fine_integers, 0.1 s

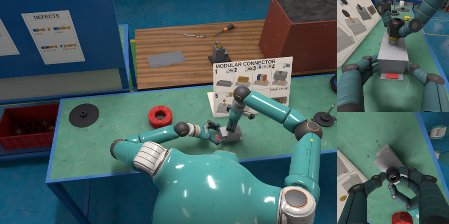R 458 38 109, 1 2 -100, -100 0 -1, 25, tips 0 -21 145, 12 20 146, -12 21 146. L 434 78 42, 52 -72 -46, -81 -58 0, 49, tips 0 33 144, 12 -33 146, -12 -34 146. Base. Camera -396 -25 1221, 57 27 -78, 41 -91 -2
45837,3826,10933,-22034,22072,76,2526,0,-2144,14530,1151,2048,14594,-1152,2136,14613,43389,7820,4157,20852,-10686,12639,4947,0,3314,14448,1152,-3337,14617,-1151,-3350,14614,0,0,0

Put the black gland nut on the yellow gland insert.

45839,3827,10433,-22016,22058,76,811,0,-1044,14130,1151,1386,14420,-1152,1136,14313,43376,7838,4179,20849,-10668,12628,3479,0,316,13448,1152,-831,13919,-1152,-845,13915,-6,-7,-2
